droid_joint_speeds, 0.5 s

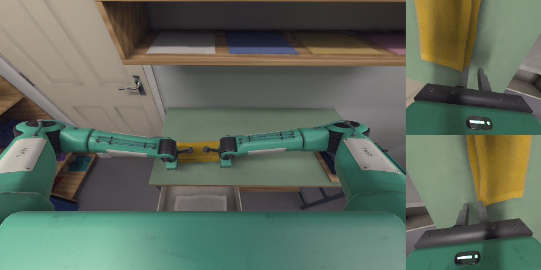R joints 69 34 -105 114 50 -74 -3, 469 -103 859, 19 1 -98, 98 4 19, 22. L joints 71 39 -109 118 50 -71 2, 458 147 857, 19 1 -98, -98 -4 -19, 22. Torso joints 743. Base. Head 0 52. Camera 131 1 1526, 61 0 -79, 0 -100 0

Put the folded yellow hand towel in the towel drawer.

[0.12, 0.01, 0.13, -0.02, 0.55, -0.13, -0.19, 0.74, 0.16, 0.03, 0.09, -0.01, 0.58, -0.07, -0.22, 0.75, 0.000, 0.000, 0.000, 0.000, 0.00, 0.00]
